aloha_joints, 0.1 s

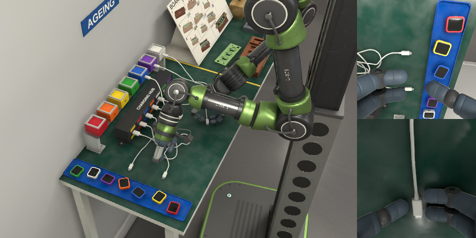R joints -56 -25 96 -40 -41 -119, 267 -38 0, 7 2 -100, -94 -33 -7, 18, tips 0 -18 130, 12 17 130, -12 17 130. L joints 0 -24 123 -39 -89 -100, 336 290 158, 8 -1 -100, 14 99 0, 22, tips 0 20 129, 12 -19 130, -12 -19 130. Torso joints 827. Base. Camera 36 1174 1292, 19 -67 -72, -96 -27 0
[0.007, -0.412, 2.153, -0.676, -1.547, -1.746, 0.17, 0.000, 0.020, 0.129, 0.012, -0.019, 0.130, -0.012, -0.019, 0.130, -0.976, -0.441, 1.683, -0.697, -0.708, -2.082, 0.14, 0.000, -0.018, 0.130, 0.012, 0.017, 0.130, -0.012, 0.017, 0.130, 0.827, 0.000, 0.000, 0.000]

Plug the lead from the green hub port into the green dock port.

[0.007, -0.411, 2.152, -0.676, -1.548, -1.747, 0.17, 0.000, 0.021, 0.130, 0.012, -0.019, 0.130, -0.012, -0.019, 0.131, -0.975, -0.439, 1.677, -0.700, -0.704, -2.079, 0.13, 0.000, -0.016, 0.130, 0.012, 0.015, 0.131, -0.012, 0.015, 0.131, 0.827, 0.000, 0.000, 0.000]
